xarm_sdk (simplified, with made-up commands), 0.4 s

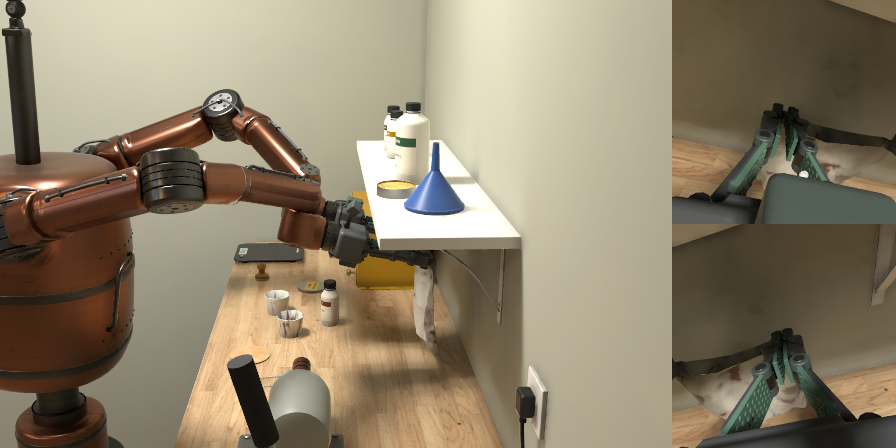R 848 -142 275, 96 0 -26, 0 -100 0, 1. L 847 27 276, 97 0 -26, 0 -100 0, 7. Camera 649 -1678 811, 1 96 -28, 100 -2 -1
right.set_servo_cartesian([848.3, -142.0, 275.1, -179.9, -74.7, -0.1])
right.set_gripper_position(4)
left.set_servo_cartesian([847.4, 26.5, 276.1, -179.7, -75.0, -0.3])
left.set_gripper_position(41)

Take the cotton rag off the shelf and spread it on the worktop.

right.set_servo_cartesian([848.6, -142.0, 274.9, -180.0, -74.7, -0.1])
right.set_gripper_position(0)
left.set_servo_cartesian([847.7, 27.0, 275.6, -179.7, -75.0, -0.3])
